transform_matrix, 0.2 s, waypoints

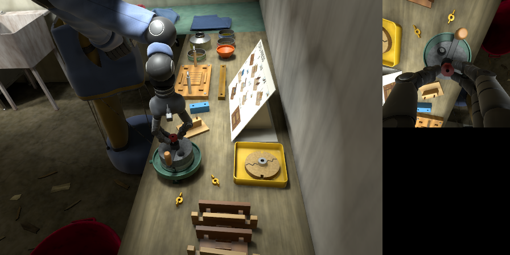R 268 -961 176, 0 -1 -100, -100 10 0, 20, tips 0 -22 176, 15 21 178, -15 21 178. Base. Camera 258 -1622 796, 8 74 -67, 98 -19 -9
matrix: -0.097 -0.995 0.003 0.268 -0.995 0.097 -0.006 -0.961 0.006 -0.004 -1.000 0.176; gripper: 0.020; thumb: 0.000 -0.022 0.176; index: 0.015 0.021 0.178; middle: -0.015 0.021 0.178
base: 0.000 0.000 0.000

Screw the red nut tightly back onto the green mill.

matrix: -0.112 -0.994 0.004 0.267 -0.994 0.112 0.002 -0.961 -0.002 -0.004 -1.000 0.170; gripper: 0.005; thumb: 0.000 -0.013 0.173; index: 0.015 0.014 0.176; middle: -0.015 0.014 0.176
base: 0.000 0.001 0.001
